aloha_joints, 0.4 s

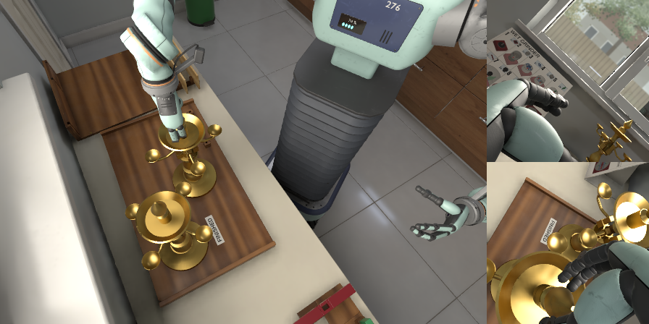R joints 98 62 -88 78 132 -90 23, 543 -252 311, -36 -30 -88, 69 55 -47, 39, tips 12 14 105, 20 65 105, 5 66 106. L joints 5 80 -37 107 31 48 96, 415 292 249, 17 -98 9, -98 -18 -9, 81, tips 13 10 103, 18 -89 104, 3 -89 105. Torso joints 285. Camera 807 71 829, -43 -24 -87, -53 85 2
[0.081, 1.396, -0.644, 1.861, 0.547, 0.842, 1.669, 1.00, 0.013, 0.010, 0.103, 0.018, -0.089, 0.104, 0.003, -0.089, 0.105, 1.712, 1.079, -1.534, 1.368, 2.310, -1.575, 0.399, 0.48, 0.012, 0.014, 0.105, 0.020, 0.065, 0.105, 0.005, 0.066, 0.106, 0.285]

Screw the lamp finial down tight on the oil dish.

[0.081, 1.396, -0.644, 1.861, 0.547, 0.841, 1.670, 1.00, 0.013, 0.010, 0.103, 0.018, -0.089, 0.104, 0.003, -0.089, 0.105, 1.712, 1.074, -1.534, 1.354, 2.321, -1.581, 0.397, 0.35, 0.013, 0.020, 0.105, 0.020, 0.060, 0.105, 0.005, 0.060, 0.106, 0.285]
